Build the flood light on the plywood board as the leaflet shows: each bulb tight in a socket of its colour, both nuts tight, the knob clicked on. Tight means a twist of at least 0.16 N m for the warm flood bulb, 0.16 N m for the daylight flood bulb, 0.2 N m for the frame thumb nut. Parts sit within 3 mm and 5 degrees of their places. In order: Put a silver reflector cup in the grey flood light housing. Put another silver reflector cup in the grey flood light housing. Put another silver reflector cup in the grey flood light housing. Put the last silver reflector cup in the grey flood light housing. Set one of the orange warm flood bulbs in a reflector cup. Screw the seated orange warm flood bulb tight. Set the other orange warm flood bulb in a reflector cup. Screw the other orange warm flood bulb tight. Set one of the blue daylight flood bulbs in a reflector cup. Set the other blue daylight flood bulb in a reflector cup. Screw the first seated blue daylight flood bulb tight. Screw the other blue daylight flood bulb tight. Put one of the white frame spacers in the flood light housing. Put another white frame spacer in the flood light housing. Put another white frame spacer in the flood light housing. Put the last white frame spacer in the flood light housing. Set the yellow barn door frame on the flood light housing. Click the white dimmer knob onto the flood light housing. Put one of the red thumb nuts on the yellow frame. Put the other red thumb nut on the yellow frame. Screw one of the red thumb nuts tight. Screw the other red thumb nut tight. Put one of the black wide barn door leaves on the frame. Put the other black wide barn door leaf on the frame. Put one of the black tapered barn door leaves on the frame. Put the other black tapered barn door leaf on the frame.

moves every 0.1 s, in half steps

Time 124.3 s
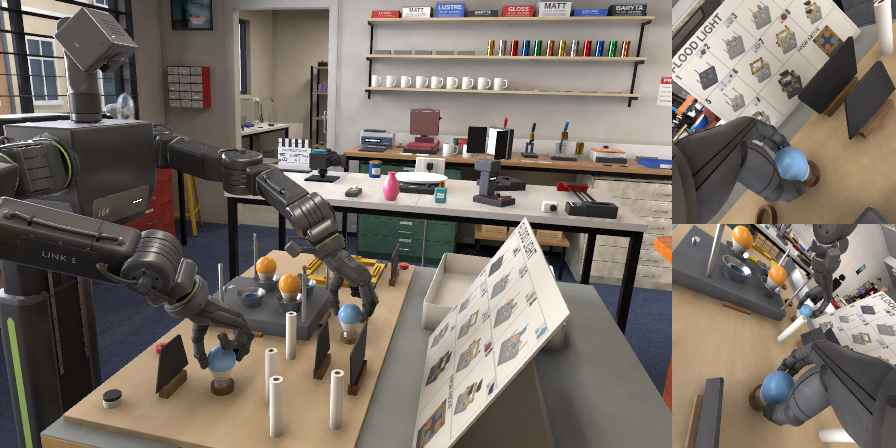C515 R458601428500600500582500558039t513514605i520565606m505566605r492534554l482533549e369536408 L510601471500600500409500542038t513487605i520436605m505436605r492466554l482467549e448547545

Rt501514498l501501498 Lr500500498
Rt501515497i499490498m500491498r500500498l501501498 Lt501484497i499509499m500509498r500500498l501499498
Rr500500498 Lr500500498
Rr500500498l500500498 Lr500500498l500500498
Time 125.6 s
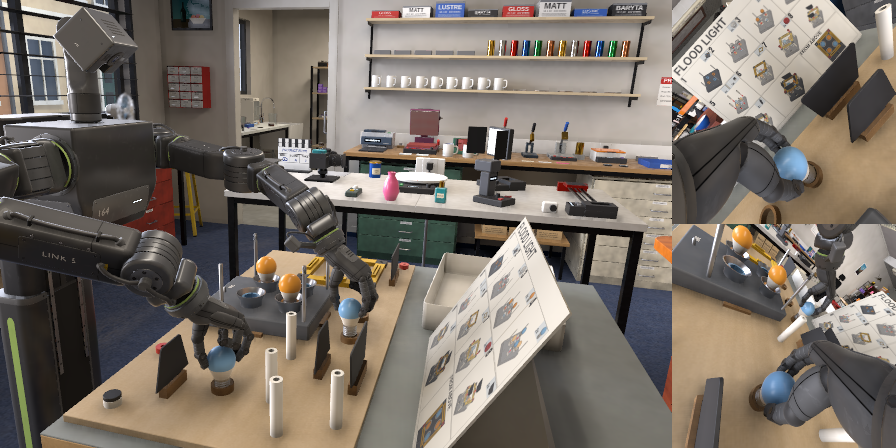C515 R458601428500600500582500558038t513514604i520564605m505565605r492535548l482535543e369536408 L510598471500600500409500542038t512486604i520436606m505436605r492466548l482466543e448546545

L476442535501470501500e523474540
L460444561500446500500e533474558
L449450578500430500500r500499499e532474560
L444450584500424500500e520442549
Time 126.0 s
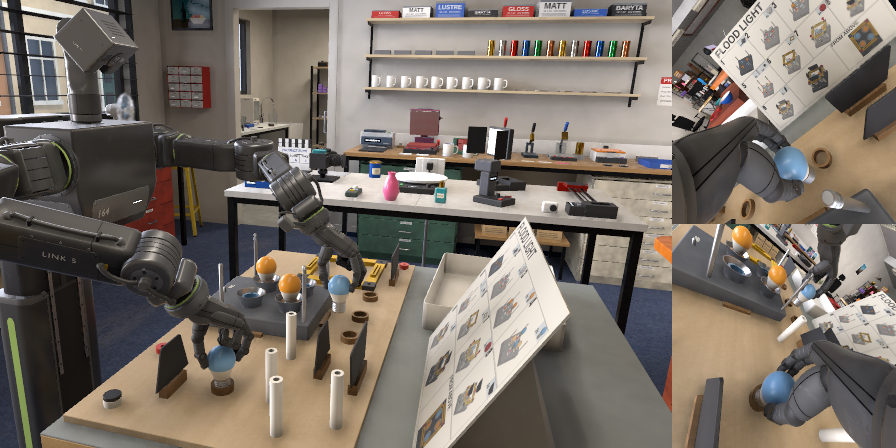C515 R458601428500600500582500558038t513514604i520564605m505565605r492536547l482535543e369537408 L505590478500600500402500520037t512486604i520436606m505436605r491465547l482465543e453541554

L441454584500422500500e504398525
L439456586501420501500e483360503
L442456588503418503500e463348490
R497498503 L444458593503418503500e448358479
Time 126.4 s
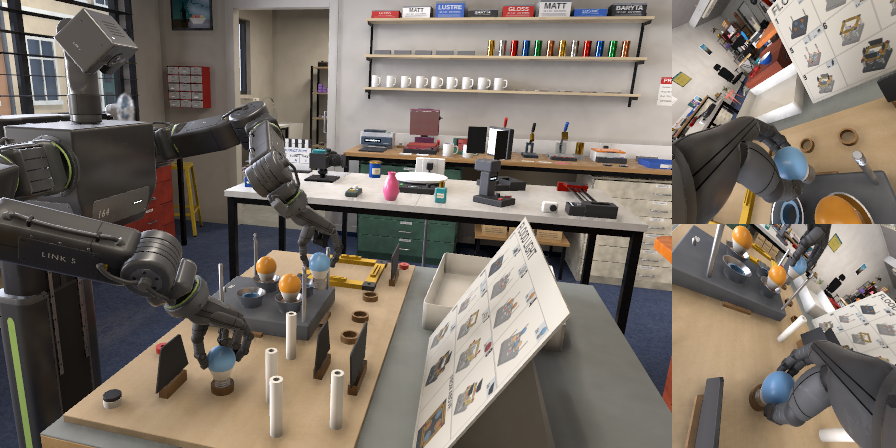C515 R457601428500600500582500558038t513514604i520564605m505565605r492536547l482535543e369537408 L493582492500600499404500470037t512486604i520436606m505436605r491464547l482465543e452522558

L448472591503420503500e445386476
L453490582504426501500e451420476
L465514561503446500500
L480532536503466500500
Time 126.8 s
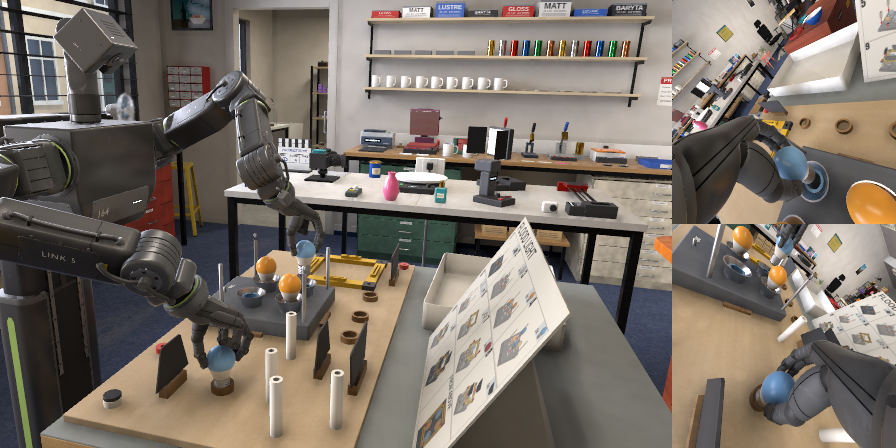C515 R457601428500600500582500558038t513514604i520564605m505565605r492536547l482535543e369537408 L486581504501600500422500437037t512486604i520436606m505436605r491464547l482465543e445506556

L489534517
L496526507501494501500
L496514504
hold
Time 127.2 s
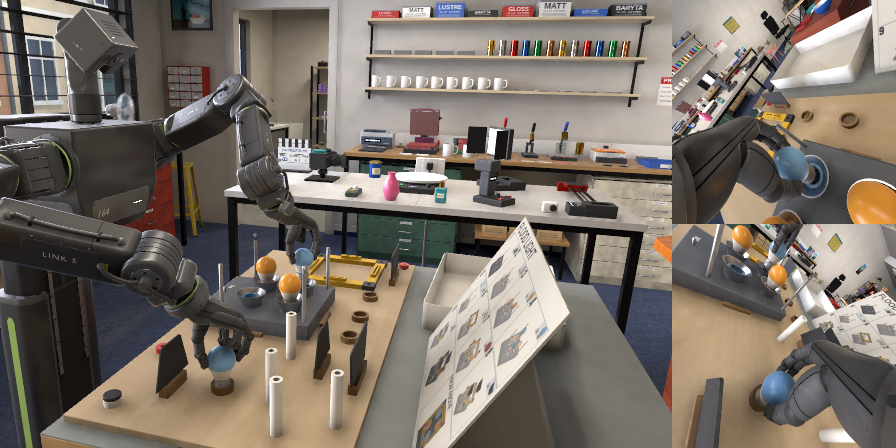C515 R458601428500600500582500558038t513514604i520564605m505565605r492536547l482535543e369537408 L485586505500600500425500434037t512486604i520436606m505436605r491464547l482465543e445508554

L497502503
hold
hold
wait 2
Lt502484497r500499500
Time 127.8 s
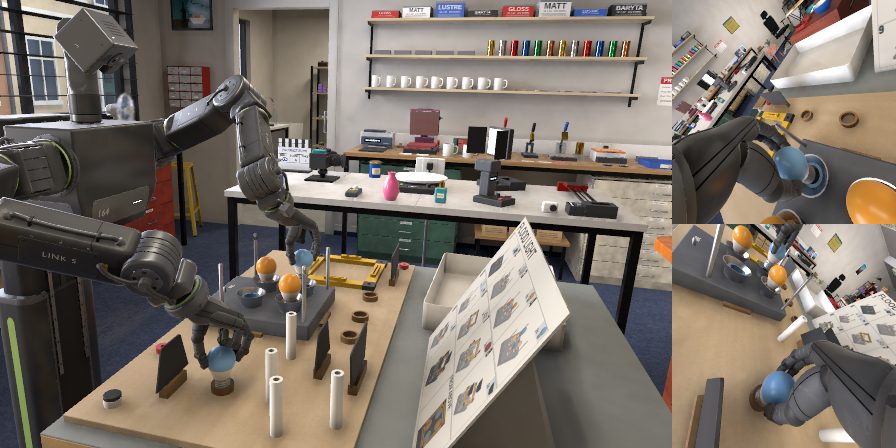C515 R457601428500600500582500558038t513514604i520564605m505565605r492536547l482535543e369537408 L485586505500600501425500434037t512486604i520436606m505436605r491464547l482465543e445508554

hold
hold
hold
L500506503497500497500
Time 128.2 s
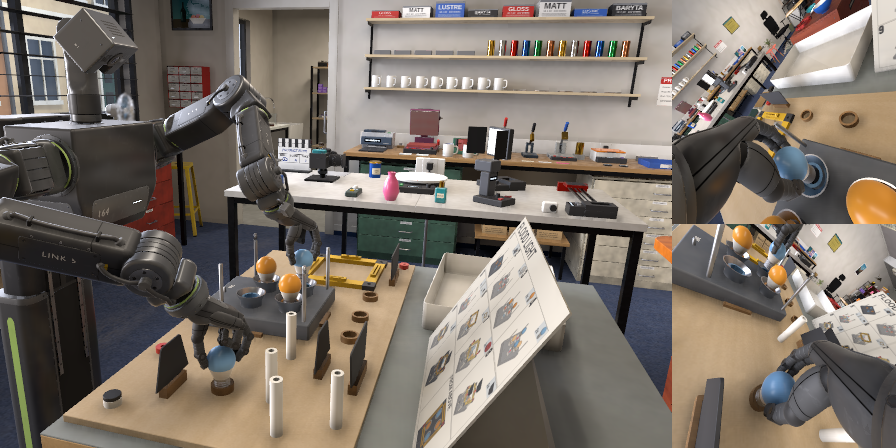C515 R457601428500600500582500558038t513514604i520564605m505565605r492536547l482535543e369537408 L485586505500600500425500434037t513486604i520436606m505437605r492464547l482465543e445508554

L502512504496500496500e510516507
L502516504e513520507
L500514503e513522507
L499512501
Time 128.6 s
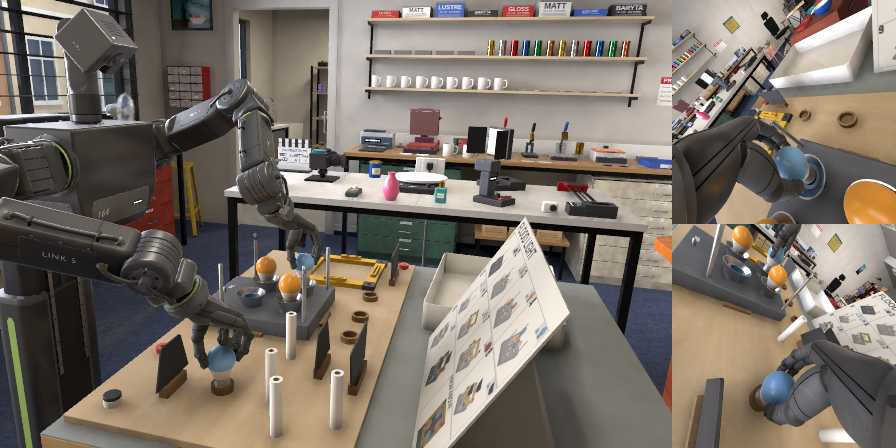C515 R458601428500600500582500558038t513514604i520564605m505565605r492536547l482535543e369537408 L486589505502600499425500434037t513486604i520436606m505437605r492464547l482465543e447510555

L497510503
L497506503
L497504503
hold
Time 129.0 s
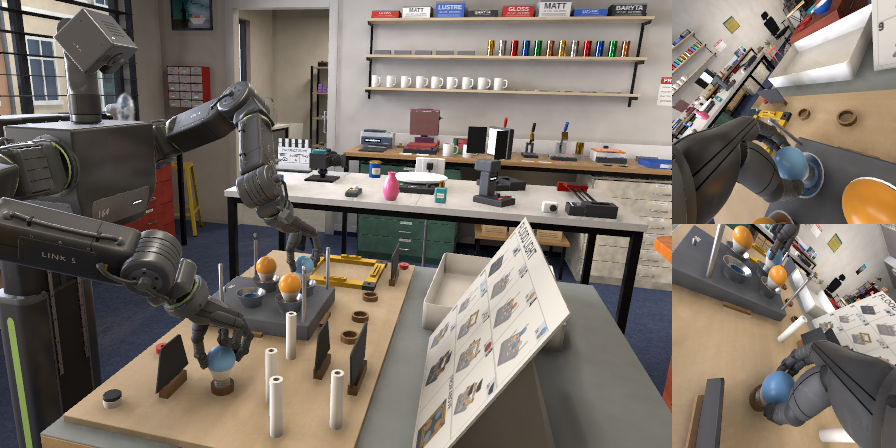C515 R457601428500600500582500558038t513514604i520564605m505565605r492536547l482535543e369537408 L486590505502600499425500434037t513486604i520436606m505436606r492464547l482465543e447511555

hold
hold
L500500503500526500500e514506524
L500500503500554500500
L500502503499588499500
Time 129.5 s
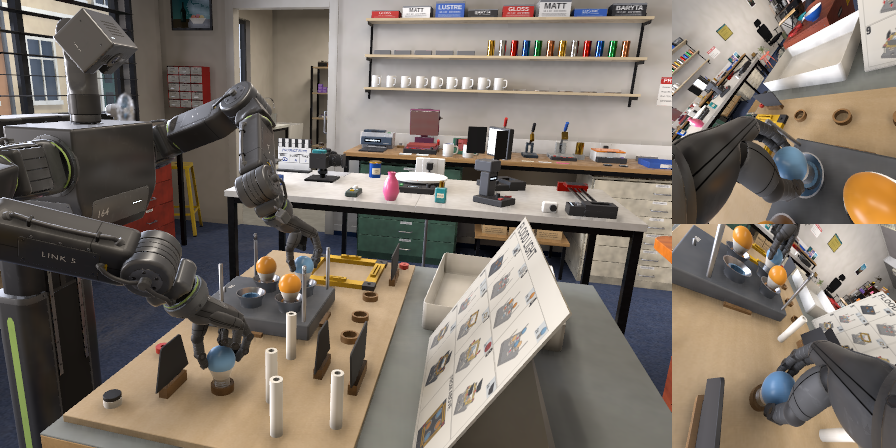C515 R457601428500600500582500558038t513514604i520564605m505565605r492536547l482535543e369537408 L486590505501600499418500443037t513486604i520436606m505437606r492464547l482465543e449511558

L499502501499612501500e532502598
L499502501499626501500e541524623
L499502501500632500500
L499502501499634499500
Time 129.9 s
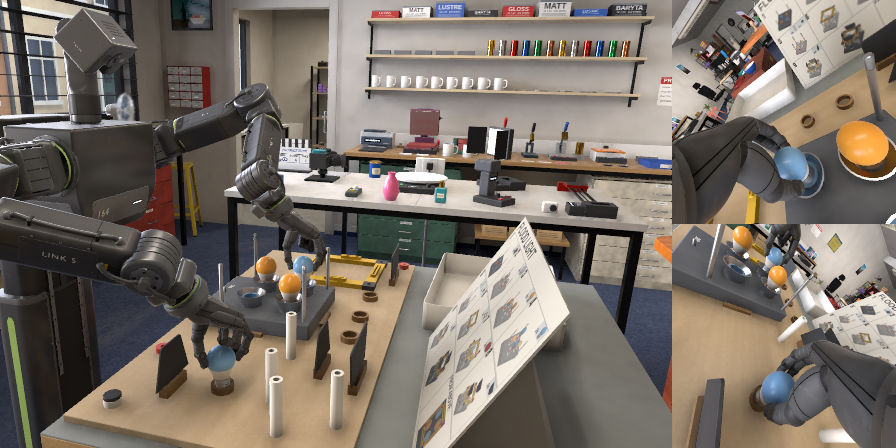C515 R458601428500600500582500558038t513514604i520564605m505565605r492536547l482535543e369537408 L486590505499600498400500506037t513487604i520437606m505437605r492464547l482465543e454513576

L497502503499634499500e513520600
L497502503499630501500
L497502503499624501500
L497500503497616500500t500485497i500508498m500508498e510540548
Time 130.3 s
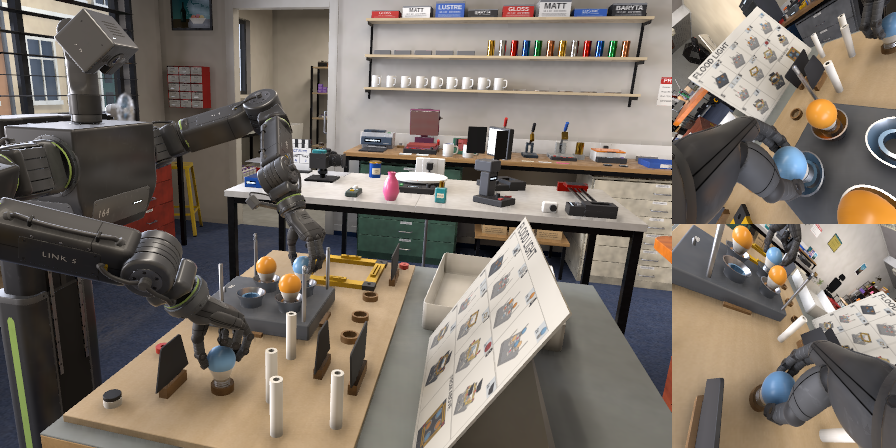C515 R458601428500600500582500558038t513514604i520564605m505565605r492536547l482535543e369537408 L486590505498600500431498572037t513486604i520436606m505436605r492464547l482465543e455515590

L499500501496610499500
L499500501494608500500
L499500501496616502500
L499500504497624503500e516604468
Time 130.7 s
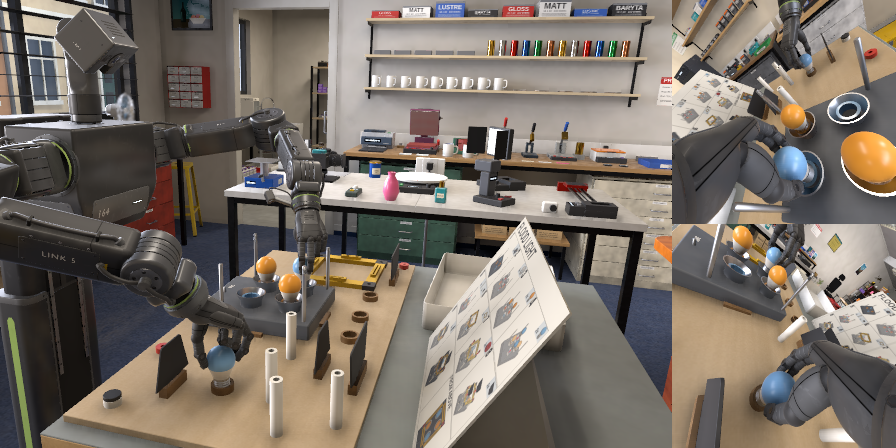C515 R457601428500600500582500558038t513514604i520564605m505565605r492536547l482535543e369537408 L486590505499600501487499599037t513486604i521436605m505437605r492464547l482465543e458529595

L497500503497632503500
L496500502497626503500
L496500502496590504500
hold
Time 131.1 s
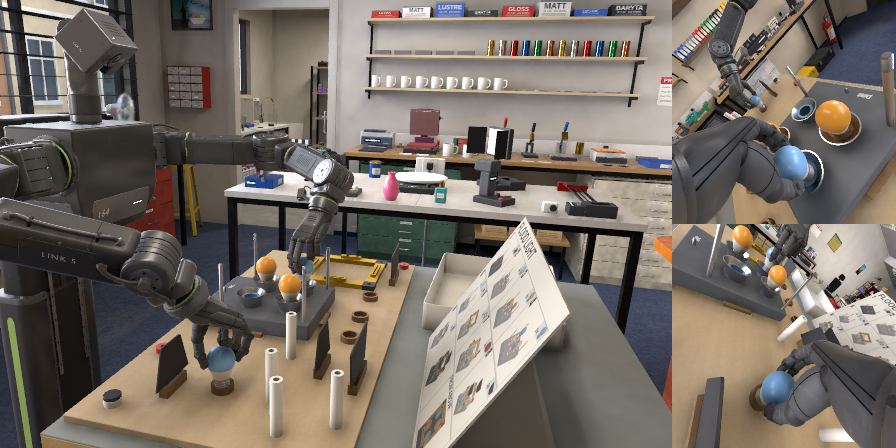C515 R457601428500600500582500558038t513514604i520564605m505565605r492536547l482535543e369537408 L486591505498600501553500585037t513486604i521436605m505436605r492464547l482465543e460540584

L496500504499518501500
hold
hold
Lt500486498m500508498
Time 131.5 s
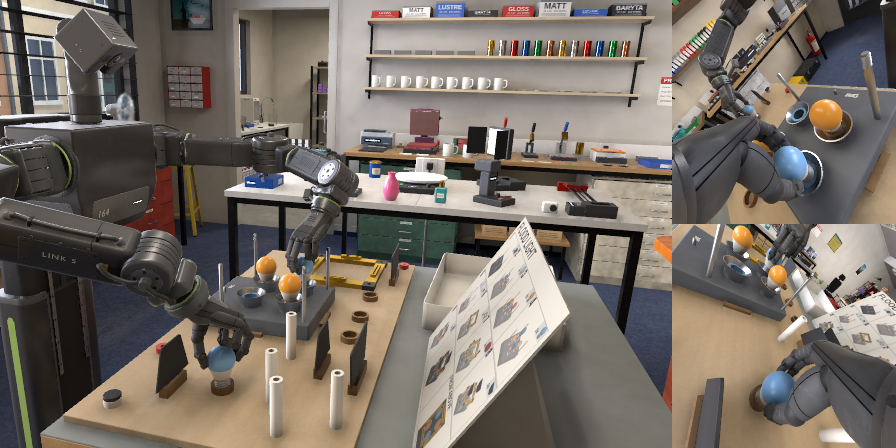C515 R457601428500600500582500558038t513514604i520564605m505565605r492536547l482535543e369537408 L486591505498600501559500580037t512486604i521436605m505436605r492464547l482465543e460541582

L497500503500498500500t500493499i500504499m500504499
L497500503500490500500t501500500i500499500m500500501
Re504498501 L499500504500458500500t500501500m500499500e501486537
L499498504500420500500t500501500i500498500m500498500
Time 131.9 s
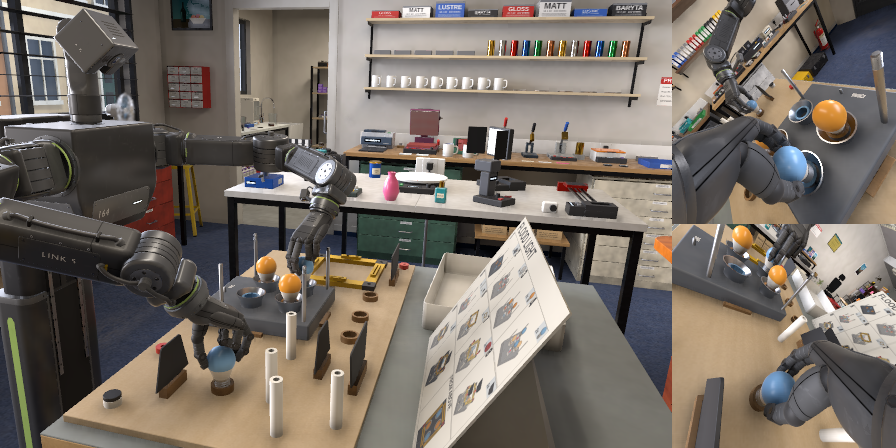C515 R457601428500600500582500558038t513514604i520564605m505565605r492536547l482535543e369537408 L486591505498600501554500584040t512488604i521435605m505435606r492464547l482465543e460541584

L499498504499390499500t500502500i500498500m500498499e496448581
L496496504499378499500i500498500m500498500
L494496503496380499500i500498500e484400537
L496496502496388499500m500499500
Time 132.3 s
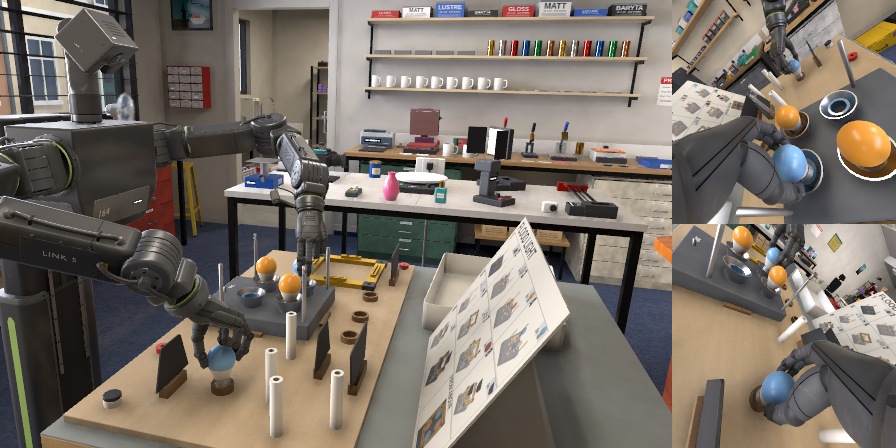C515 R457601428500600500582500558038t513514604i520564605m505565605r492536547l482535543e369536408 L486591506499600501483498599044t512489604i521432605m505433606r492464547l482465543e458529595

L496496502496394499500m500499500r500500502l500502502e476392475
L496496502497398500500i499500500r500502505l500502504e485436472
L496496502499396499500r500501503l500502505
L499496501499388499500r500502505l500500502
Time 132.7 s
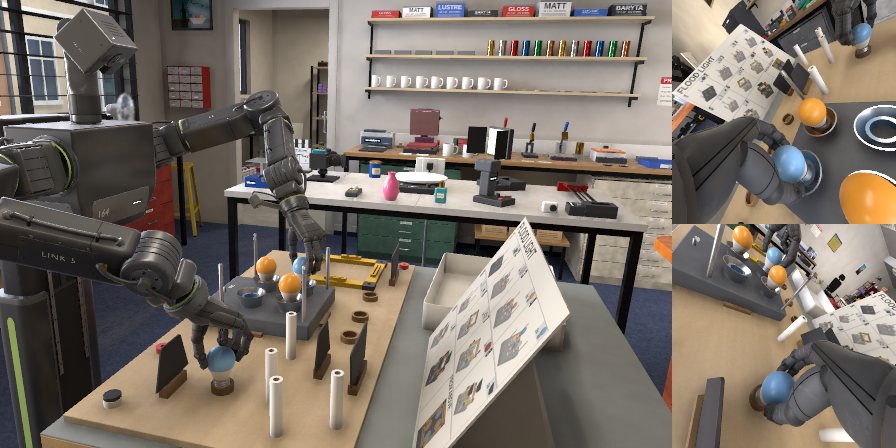C515 R457601428500600500582500558038t513514604i520564605m505565605r492536547l482535543e369537408 L485591506498600500431498572045t512490604i520432605m505432606r492465551l482467547e456516591

L500496500498380496500r500500503l501500501
Rt500516497m500493499 L500494500498374496500l501500501
L500494500501374496500r500500502e492500403
L499496501503372497500l500500501e483496389
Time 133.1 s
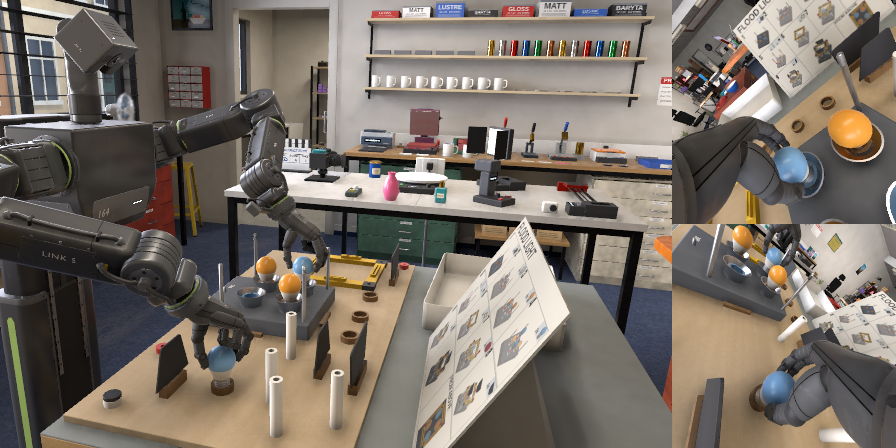C515 R457601428500600500582500558038t512514604i520564605m505565606r492536547l482535543e369537408 L486590505499600499401499510045t512490604i520432605m505432606r492466554l482467548e455515580

L497498503504372498500l500500502e466480372
L497498503503372500500r500501501e457484370
L496496502503382500500e452488376
Rt502516497 L494496500503416500500t501499501
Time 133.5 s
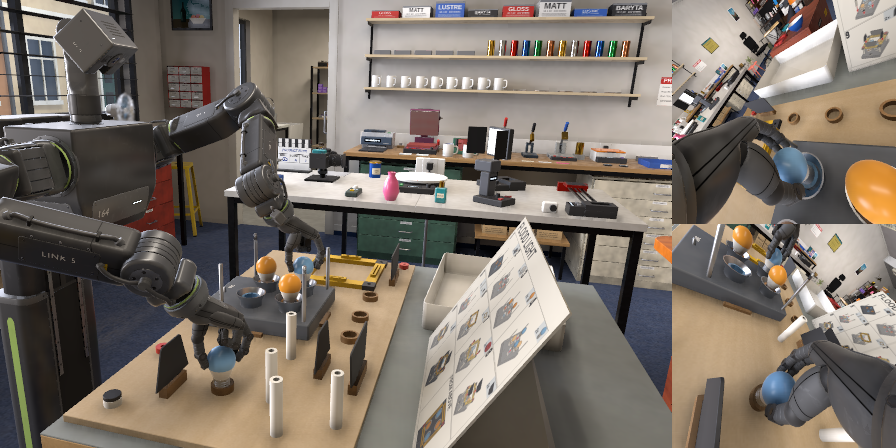C515 R457601428500600500582500558038t511514604i521564605m505565606r492536547l482535543e369537408 L486591506500600500417500444046t512490604i520432605m505432606r492467555l482467550e450512560

hold
hold
L497498506500496500500
L497498503
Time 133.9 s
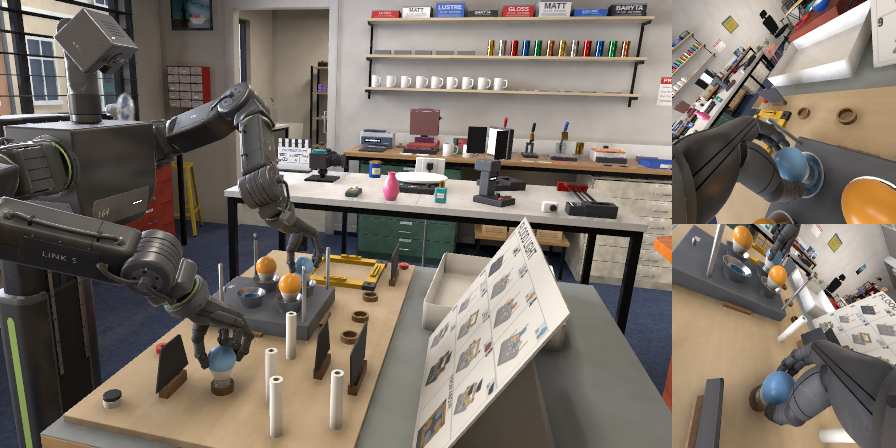C515 R458601428500600500582500558038t512514604i521564605m505565606r492536547l482535543e369536408 L486590506500600500425500434045t513489605i520432605m505432606r492467555l482467550e448512555

Lm500501500
Lt500496500i500505501m500505500
L497500503500502500500
Rt503516497 L499500504500504500500t500496499i500505500m500505499
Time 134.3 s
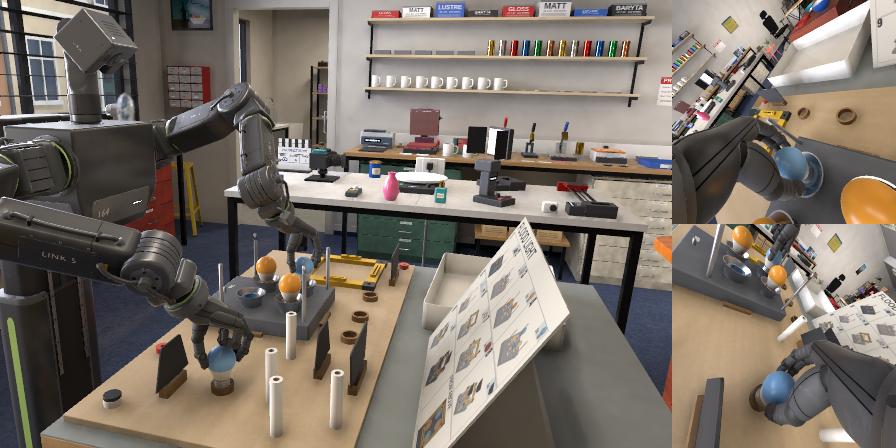C515 R457601428500600500582500558038t512514604i521564605m505565606r492536547l482535543e369536408 L486590505500600500425500434040t513488605i520435606m505435606r492467555l482467550e447512555

Lt500498499i500501499m500502499
L497500503500532500500t500493499i500503499m500503499r500500499l500500499e512502525
L499498501500576500500t500487498i499505499m500505499r500500497l500500498
L497498503500614500500t500485498i499506500m500506499l501500498e530490594
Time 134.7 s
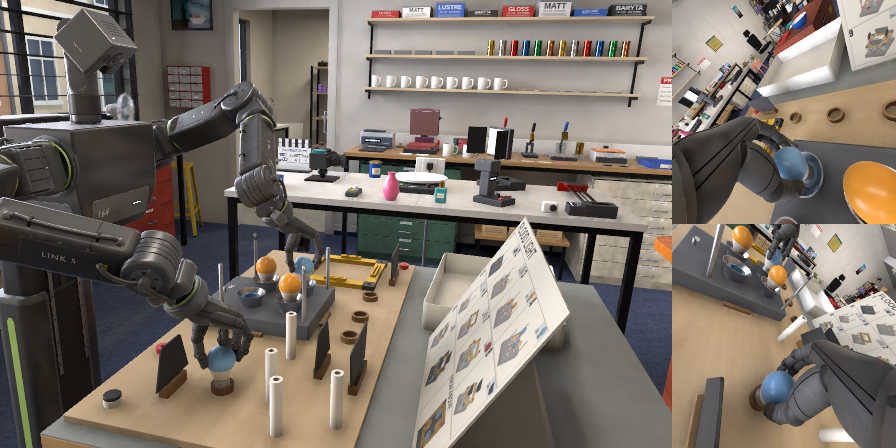C515 R457601428500600500582500558038t513514604i521564605m505565606r492536547l482535543e369536408 L486591505500600501415500447039t513487604i520436605m505436605r492467554l482467549e449511559

L497498503499636501500i499507499m500507498l501499498e543514624
L497498503499642501500r500500498l501499498
L497498503497644500500r500500498
L497498503499642499500r500500498l500500498
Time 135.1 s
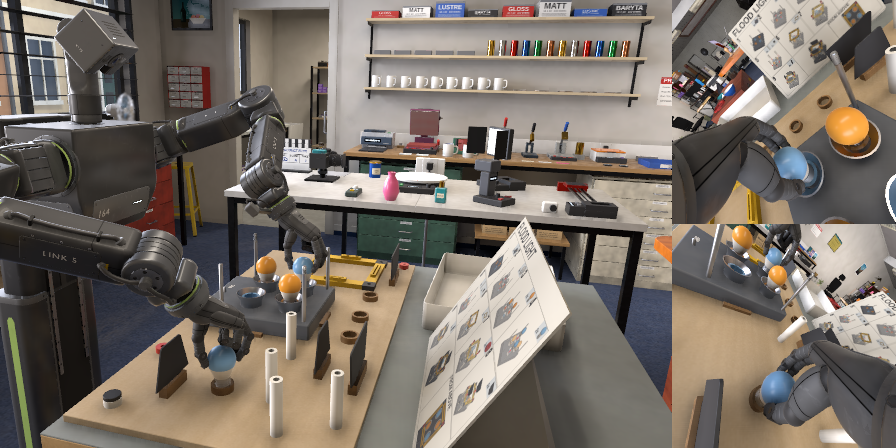C515 R458601428500600500582500558038t513514604i521564605m505565606r492536547l482535543e369536408 L486591505499600501406499533038t513486605i520436605m505436605r492467551l483466546e454513579

L496500504497638500500e510520589
L496500504499632501500r500500498l500500498
L499498504497622500500
L500498503496614499500
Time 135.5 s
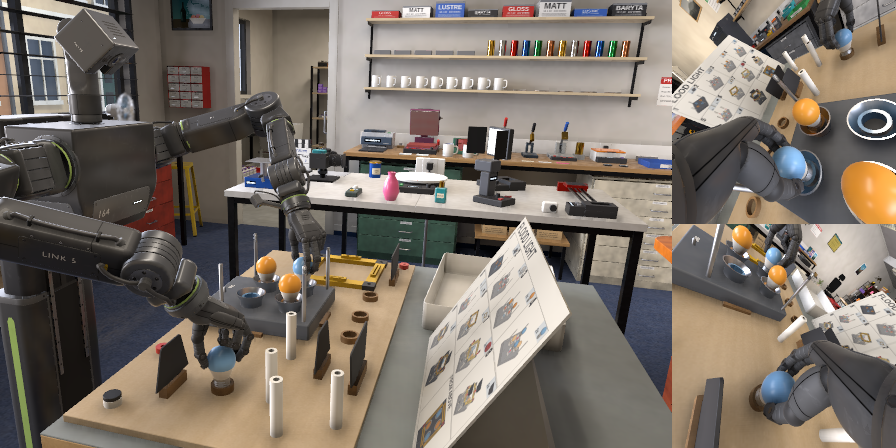C515 R458601428500600500582500558038t513514604i521564605m505565606r492536547l482535543e369536408 L485591505500600502453498588037t513485604i520435605m505435605r492467549l482467544e456516592

L501498501497614500500m500509499r500499498l500499499
L500498503496624502500e521612498
L500498503497634503500
L499498501496640504500
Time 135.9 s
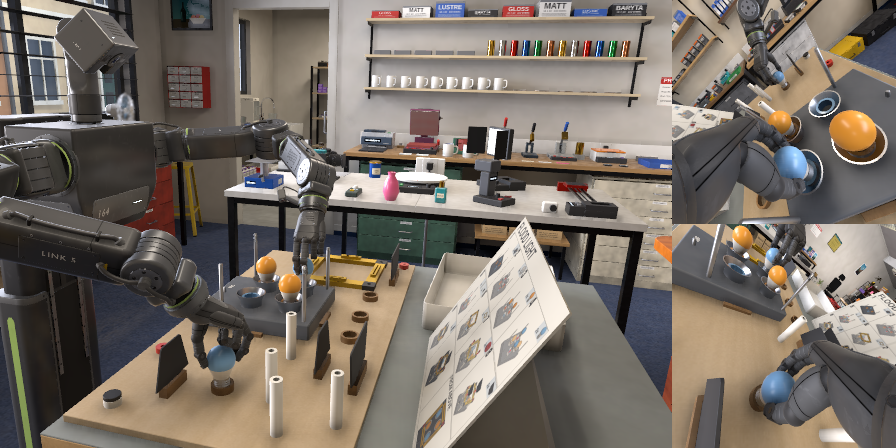C515 R457601428500600500582500558038t513514604i521564605m505565606r492536547l482535543e369536408 L486591505501600502522498598037t514486605i520435605m505436605r492466548l482466544e459533593

Rt500516497 L497498503494616503500
L496498502494572503500t497487497m501507498r499499499l500499499
hold
L497498503500510500500
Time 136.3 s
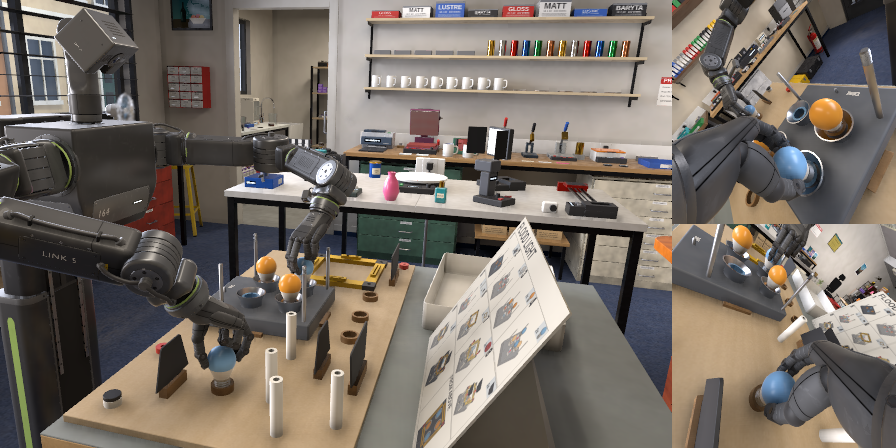C515 R458601428500600500582500558038t513514604i521564605m505565606r492536547l482535543e369536408 L486591505500600499558501581038t514486604i520436605m505436605r491465547l482465543e460541584

hold
hold
Lt499490499i500504500m500505499r500499500
L497498503501490499500t500497500i500501500m500501500r500499500
Re504498501 L497498503501456499500t500501500i500499500m500499500r500501500e501484534
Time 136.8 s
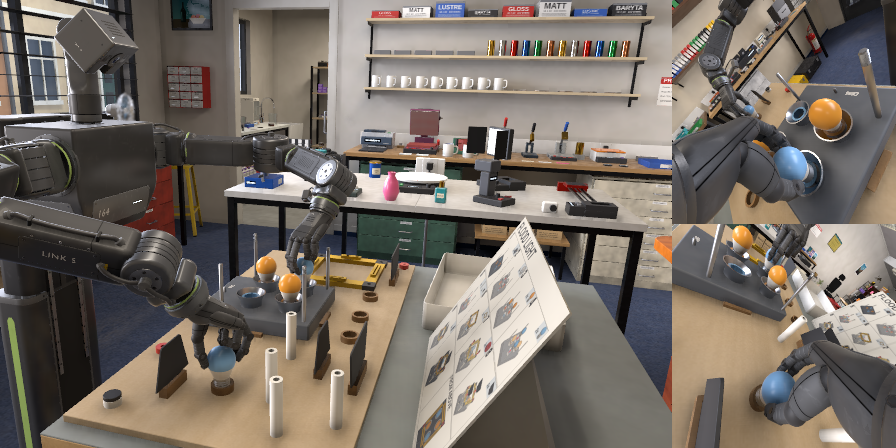C515 R457601428500600500582500558038t512514604i521564605m505565606r492536547l482535543e369536408 L486591505500600499558500581039t513487604i520436605m505436605r491464547l482465543e460541584

L499498504501418499500t500501500i500498500m500499500r500501500
L499498504500390500500t500502500m500498500e494446574
L497496503497380500500i500498500m500498500
L496496502496382502500m500498500e484396526
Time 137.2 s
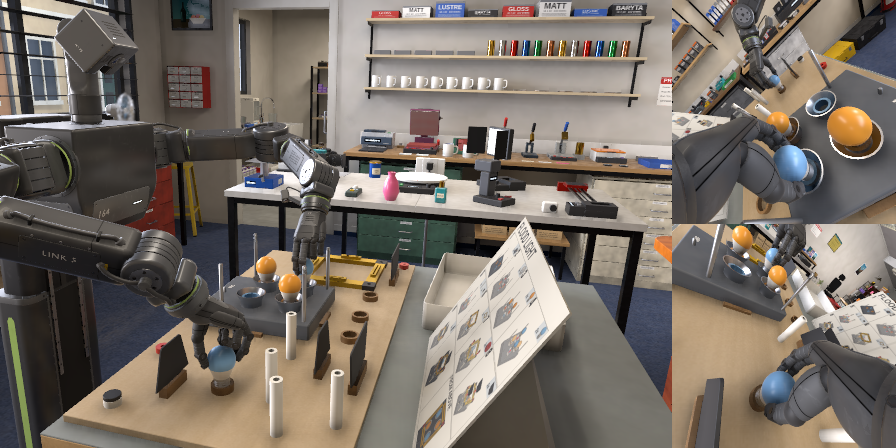C515 R458601428500600500582500558038t512514604i521564605m505565606r492536547l482535543e369536408 L486591505501600502509498600043t513489604i520433605m505433606r491465547l482465543e459533594

L496496502494388500500i499499500
L494498503497394500500m500499500r500500501l500500501e476392470
L496498504497398500500r500501505l500501503e486442471
L497498503499396499500r500500504l501503504
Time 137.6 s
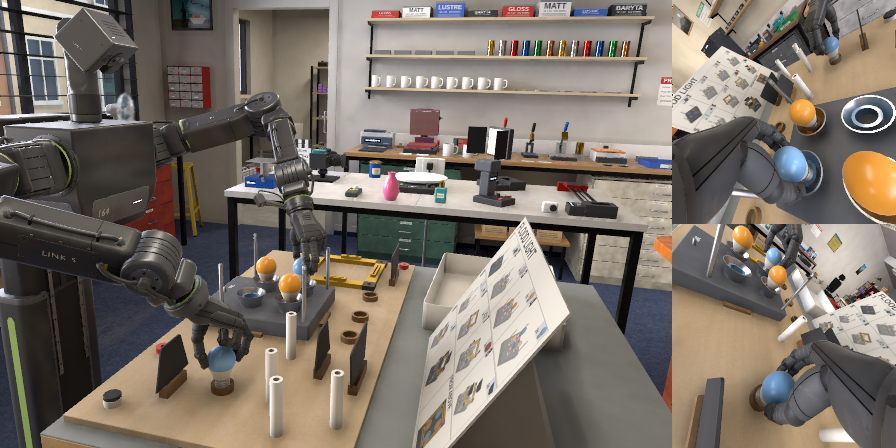C515 R457601428500600500582500558038t512514604i521564605m505565606r492536547l482535543e369536408 L485591506499600501449499586045t513490604i519432605m505432606r491466548l481465544e456516592

L499496501499388499500r500500503l500501503
L501496501498380496500r500500502
L500496500498374496500l500500501
L500496500500372497500r500500502l500500501e491500401
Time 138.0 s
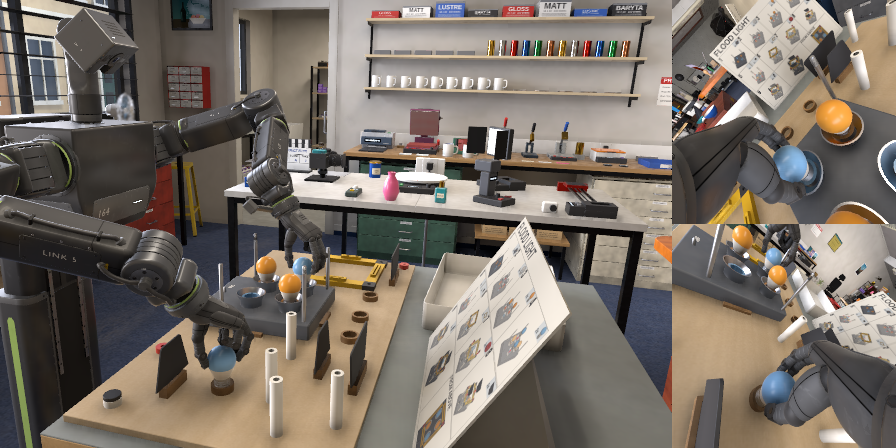C515 R458601428500600500582500558038t512514604i521564605m505565606r492536547l482535543e369536408 L486591506499600500411499545045t513490604i519432605m505432606r492466552l481466547e455515583

Rt502516498m500492498 L499498501501372499500l500500501e482496390
L497498503501372499500r500500502l500500501e469486378
L496498502503372497500l501500501e460490375
L496496502503382497500r500500502e452488379
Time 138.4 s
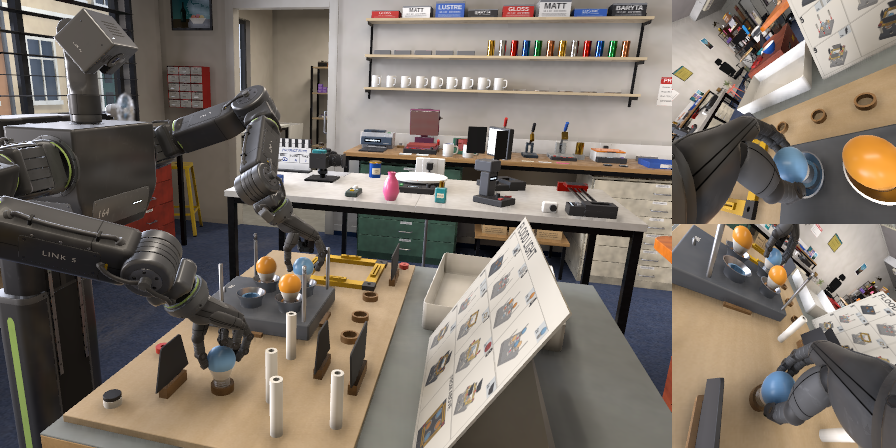C515 R457601428500600500582500558038t513514605i521564605m505565606r492536547l482535543e369536408 L486591506500600499406499465045t513490604i519432605m505432606r492466554l482466548e452513565

L496496502503418500500l501500501
L496496502503456500500
hold
Ll500501501
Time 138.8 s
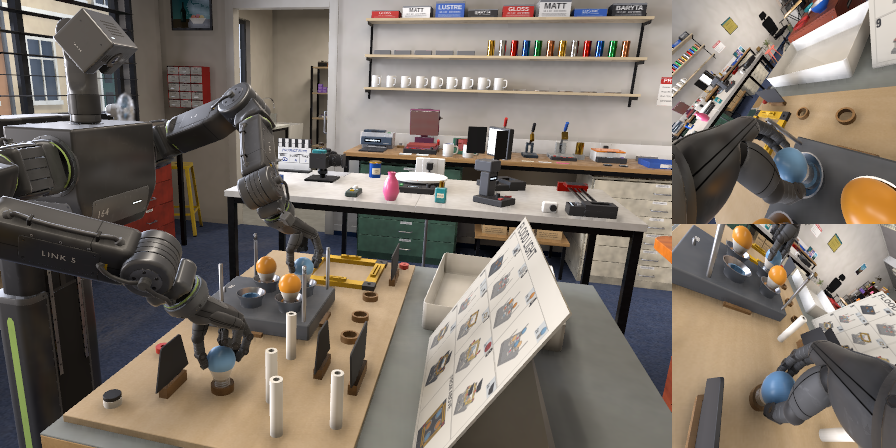C515 R457601428500600500582500558038t513514605i521564605m505565606r492536547l482535543e369536408 L486591505500600500425500434045t512490604i519432605m505432606r492466555l482466549e448512555

hold
L496500502500500500500t500499500m500501500
Lt500495500i500505500m500505500
L497498503500502500500
